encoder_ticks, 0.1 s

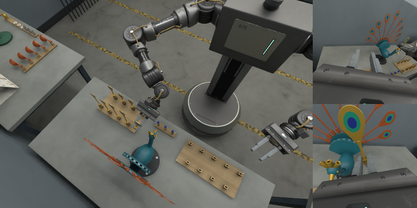R joints 77 46 -91 106 -17 -68 -90, 709 -299 241, 93 -16 -34, -5 -95 30, 13. L joints 97 58 -112 130 5 -43 -89, 596 192 346, 87 -46 -20, -47 -88 0, 30. Torso joints 692. Base. Camera 877 -59 1031, -36 -24 -90, -49 87 -4
2919,2577,1016,3253,1855,1279,1026,13,3150,2704,779,3529,2106,1554,1037,30,692,0,0,2048

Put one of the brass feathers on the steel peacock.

2931,2481,1087,3172,1708,1239,1011,9,3150,2705,779,3529,2107,1555,1037,30,692,0,0,2048
